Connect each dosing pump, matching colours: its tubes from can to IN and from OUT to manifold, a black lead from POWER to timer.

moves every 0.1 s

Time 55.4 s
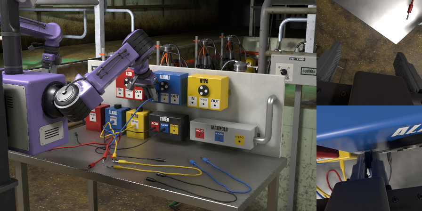C513 R495602737529584547585500448013e485535631 L379585743486599502489500401094e317514699

hold
R503501504
R499501498
R498501497
R498501497
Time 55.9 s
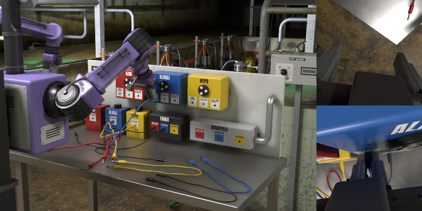C513 R495602737529582549585500448013e484533629 L379586744486599501489500401094e317514699

hold
hold
hold
R500499499500500500500
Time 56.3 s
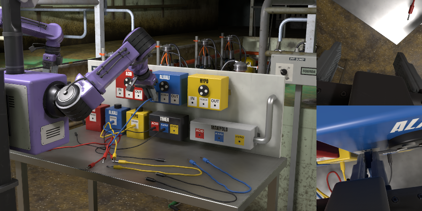C513 R495602737530582549585500448012e484533629 L379586744486599501489500401094e317514699

hold
hold
hold
R500500499
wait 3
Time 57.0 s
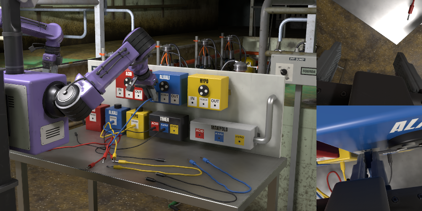C513 R495602736530582549585501448012e484533629 L379586744486599501489500401094e317514699

R500500499500500500518
R500500498
R499500498
R498500498499500500500
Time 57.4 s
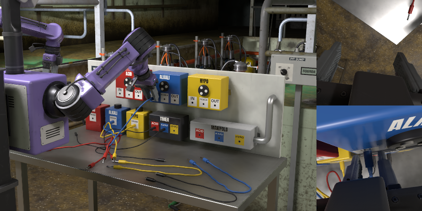C513 R495602736530582549585501448030e484533628 L379586744486599501489500401094e317514699

hold
R498497497
R496492494
R495486487500499500500
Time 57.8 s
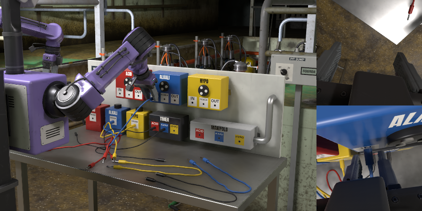C513 R494601735530582549585500448030e484532628 L379586744486599501489500401094e317514699

R494480479499497500497
R502485470497492501500
R515497462495485503500e526516457
R530512456492479504500e536533452
